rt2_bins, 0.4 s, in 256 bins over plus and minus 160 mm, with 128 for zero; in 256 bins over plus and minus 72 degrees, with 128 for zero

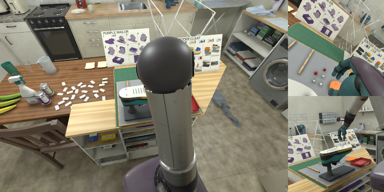R 548 -178 258, -1 2 -100, 95 -30 -1, 28, tips 14 25 124, 23 68 125, 6 68 126, -10 41 66, -22 39 60. Base. Camera 15 129 754, 62 -20 -76, -31 -95 0

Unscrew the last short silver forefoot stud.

0 119 139 129 128 129 64 181 128 128 128 128 128 128 128 128 128 128 128 128 128 128 128 128 128 128
